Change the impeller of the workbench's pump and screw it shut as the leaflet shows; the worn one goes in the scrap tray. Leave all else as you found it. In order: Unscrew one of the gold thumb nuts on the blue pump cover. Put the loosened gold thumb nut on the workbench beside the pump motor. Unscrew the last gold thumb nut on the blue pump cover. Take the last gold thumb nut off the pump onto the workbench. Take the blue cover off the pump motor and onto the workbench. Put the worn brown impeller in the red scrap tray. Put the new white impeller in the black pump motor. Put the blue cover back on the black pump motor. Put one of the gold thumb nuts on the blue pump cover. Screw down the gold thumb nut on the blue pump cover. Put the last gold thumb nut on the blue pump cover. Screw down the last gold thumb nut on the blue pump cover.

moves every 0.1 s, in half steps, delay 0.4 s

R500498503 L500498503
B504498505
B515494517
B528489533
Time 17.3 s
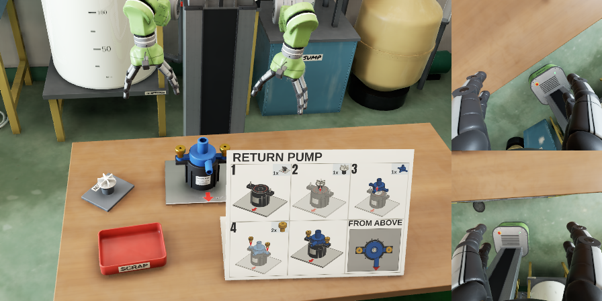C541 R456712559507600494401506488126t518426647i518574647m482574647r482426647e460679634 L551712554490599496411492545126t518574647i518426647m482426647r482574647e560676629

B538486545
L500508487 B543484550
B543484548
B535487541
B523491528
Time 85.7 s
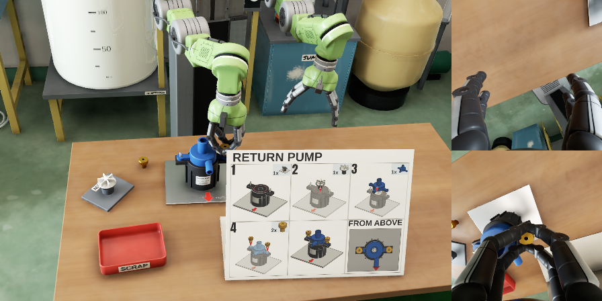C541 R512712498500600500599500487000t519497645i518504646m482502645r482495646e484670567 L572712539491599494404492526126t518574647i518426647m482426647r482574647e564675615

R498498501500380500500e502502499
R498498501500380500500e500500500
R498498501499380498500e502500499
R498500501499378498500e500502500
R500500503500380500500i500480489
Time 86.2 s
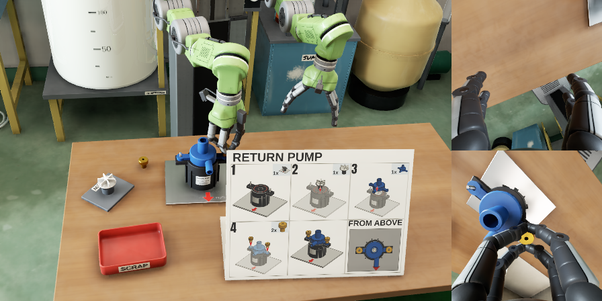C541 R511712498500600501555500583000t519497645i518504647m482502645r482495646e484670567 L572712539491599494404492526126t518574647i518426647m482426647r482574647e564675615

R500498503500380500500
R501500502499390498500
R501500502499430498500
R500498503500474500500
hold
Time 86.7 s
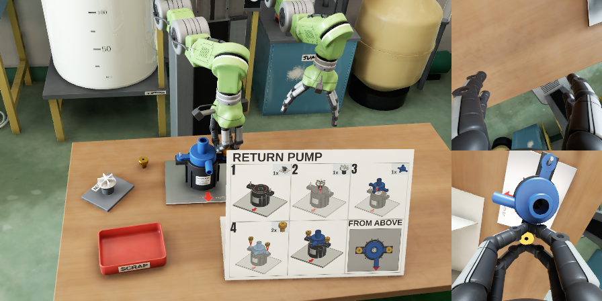C541 R511712498500600500449499586000t519498644i518504647m482502644r482495646e484671567 L572712539491599494404492526126t518574647i518426647m482426647r482574647e564675615

R501500502
Rt499508496i500482490m500486493r500516492
Rr500516491
R501498502t499504498i500488493m500491495r500510494
R501496502t499495501i500500498m500503500r500499499
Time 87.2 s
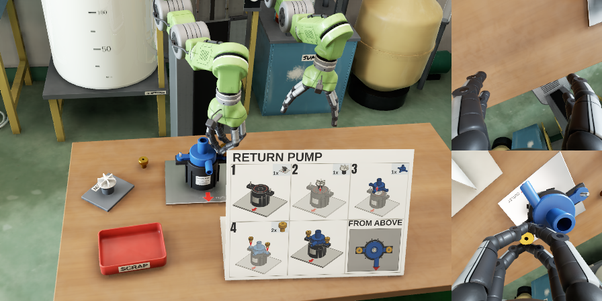C541 R511712498500600500412500547000t519498644i518504647m482502644r482495646e485673566 L572712539491599494404492526126t518574647i518426647m482426647r482574647e564675615

R501492502t499489502i500508500m500511502r500491501
R500488503500508500500t499488502i500510501m500512502r500490502
R500484503498550501500t500490502i500510501m500513502r500490502
R500488503498594501500t500496501i500508500m500509501
R500492503500616500500t500500501i500502500m500503500r500498500
R497496503500620500500t500501500m500499500r500501500
R498498501500620500500i500498500m500497500r500501500
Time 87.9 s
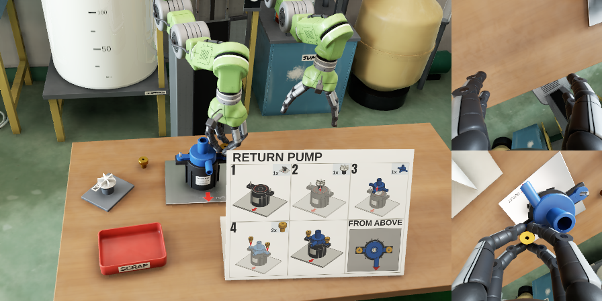C541 R512711498500600500413500550005t518489646i518510646m482509646r482490646e485672566 L572712539491599494404492526126t518574647i518426647m482426647r482574647e564675615

R500500503500618500500
R500498503500620500500
R500498503500622500500
R500498503500620500500e499490498
R500498503500618500500e500502497
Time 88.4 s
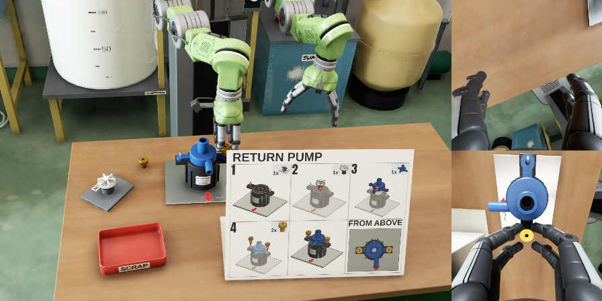C541 R511709498500600500496500600013t518486647i518515647m482515647r482486647e484665567 L572712539491599494404492526126t518574647i518426647m482426647r482574647e564675615

R498498501500620500500e502506496
R498498501500620500500e500500497
R500500503500620500500e500498497
R500498503500620500500e500500497
R500498503500620500500e500500497
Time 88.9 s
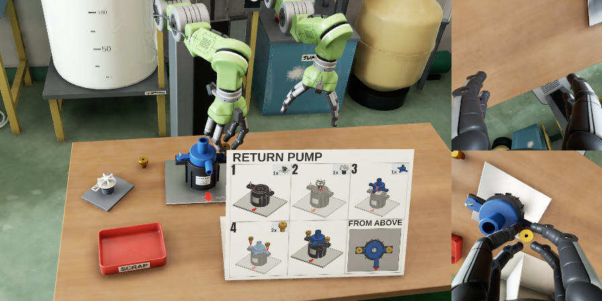C541 R511709498500600500593500537012t518486647i518514646m482514647r482486647e484661568 L572712539491599494404492526126t518574647i518426647m482426647r482574647e564675615

R500498503500620500500e500498497
R500498503500622500500e502500499
R500500503500620500500e500504497
R500500503500620500500e500502497
R498498501500620500500e502498499
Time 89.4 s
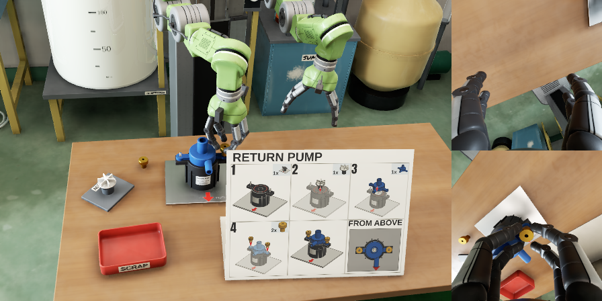C541 R511709498500600500574500432012t518486647i518514646m482514647r482486647e484661568 L572712539491599494404492526126t518574647i518426647m482426647r482574647e564675615

R498498501500620500500e502500499
R500498503500620500500e502502499
R500504503500620500500e502502499
R500510503498620501500e500506500
R500512503498622501500e501502502
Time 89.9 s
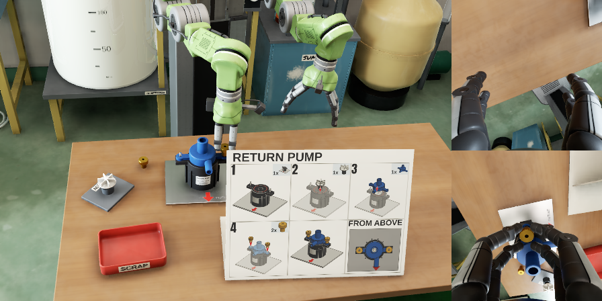C541 R511709497500600500471500404012t518486647i518514646m482514647r482486647e484661568 L572712539491599494404492526126t518574647i518426647m482426647r482574647e564675615

R498508504500614500500e500502500
R500502503499570498500e500502497
R500500503500524500500
R500498503500504500500
hold
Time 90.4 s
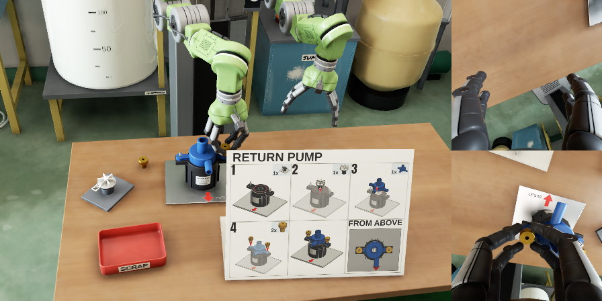C541 R511711498500600500401500485012t518486647i518514646m482513647r482486647e484661569 L572712539491599494404492526126t518574647i518426647m482426647r482574647e564675615

Rt500503500i500498500m500497500r500503500
Rt500505500i500495500m500495500r500505500
Rt500505500m500495500r500505500
Rt500505500i500495500m500495500r500505500
Rt500505500i500495500m500494500r500505500
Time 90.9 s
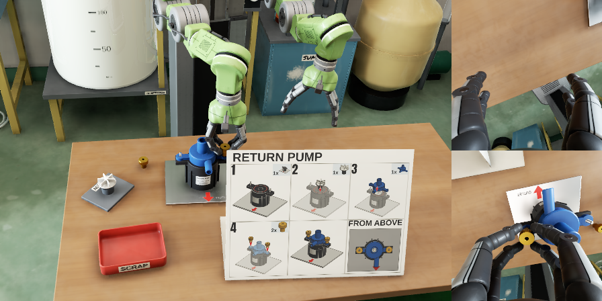C541 R511712498500600500400500505012t518486647i518514646m482513647r482486647e483662569 L572712539491599494404492526126t518574647i518426647m482426647r482574647e564675615

Rt500502499i500497499m500497499r500503499
Rt500506497i500491496m500491496r500509496
Rt500510495i500485493m500485493r500515493
R501498502500492500500t500512495i500484493m500483492r500516492
R500496503500450500500
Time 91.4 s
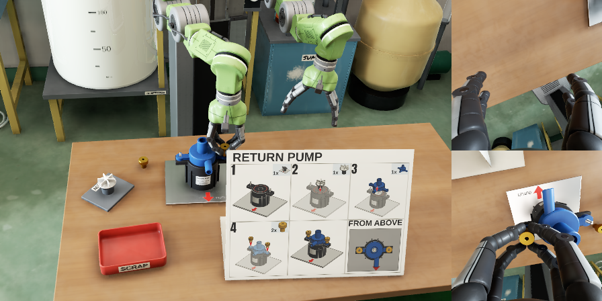C541 R511712498500600500400500505000t519493647i518509647m482507647r482492647e483662569 L572712539491599494404492526126t518574647i518426647m482426647r482574647e564675615

R500496503499406498500t499507497i500489495m500489494r500511495
R500496503499384498500t499505498i500490495m500491495r500510496
R501496502500380500500t499506497i500488494m500489494r500512494
R501496502498380501500i500487494m500488494r500513494
R500496503500378500500t499507497m500487494
R500498503500380500500
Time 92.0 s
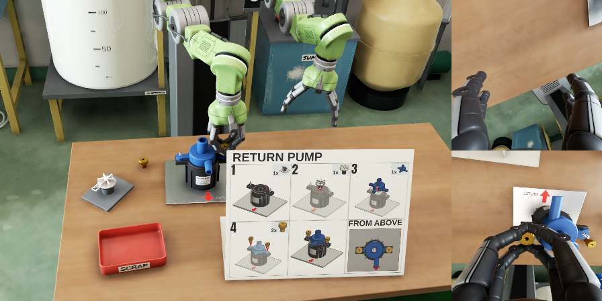C541 R511712498500600500409500460000t519498645i518504646m482502645r482496645e483664569 L572712539491599494404492526126t518574647i518426647m482426647r482574647e564675615

R501498502500380500500r500514493
R500498503500378500500t499506497i500488495m500489495r500513494
R500498503500378500500t499505497i500489495m500490495r500512494e502506493
R500498503500380500500i500490495m500491495r500511495
R500498503500380500500t499505498e503500495
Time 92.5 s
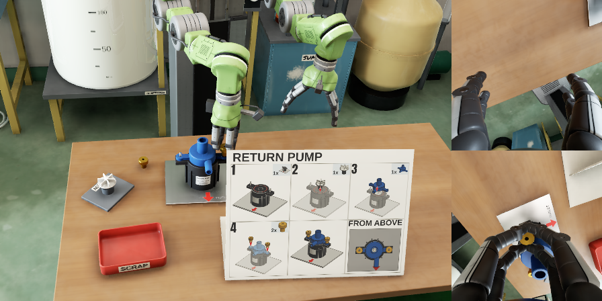C541 R511712498500600500486500401000t519498645i518505646m482502646r482496646e484668568 L572712539491599494404492526126t518574647i518426647m482426647r482574647e564675615

R500498503500380500500t499507497i500487494m500488494r500514494e502494496
R500498503500380500500m500487494r500515493e503494497
R500498503500380500500t499505498i500490496m500491496r500511495
R500500503500378500500t499503498i500493496m500494497r500509496
R500500503500380500500t499502499i500494497m500495498r500507497
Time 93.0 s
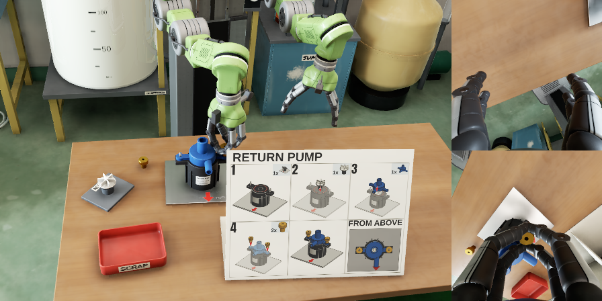C541 R511712497500600500589500454000t519498645i518505646m482502645r482495646e484670567 L572712539491599494404492526126t518574647i518426647m482426647r482574647e564675615

R500500503500380500500t499503499i500493497r500508497
R500498503500380500500t499505498i500489496m500491496r500511495
R500500503500380500500t499503499i500492497m500493497r500509496
R500500503500380500500t499501499i500495498m500497498r500505497
R500500503500380500500t499500500i500496498m500498499r500504498
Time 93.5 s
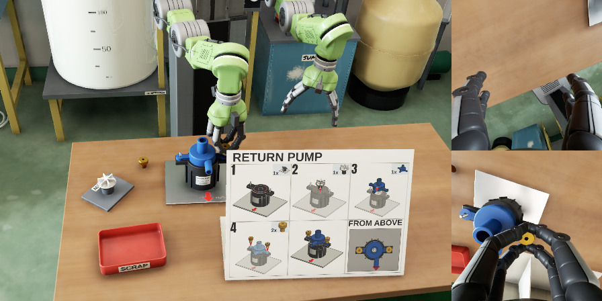C541 R511712498500600500580500560000t519498645i518504646m482503646r482496647e485673566 L572712539491599494404492526126t518574647i518426647m482426647r482574647e564675615

R500500503500380500500t499501499i500495497m500496498r500506497
R500500503500378500500t499504498i500491496m500493497r500509496
R500500503499380498500
R500498503499390498500t499505497i500489495m500491495r500511495
R500500503500430500500t499504498i500491496m500492496r500509496
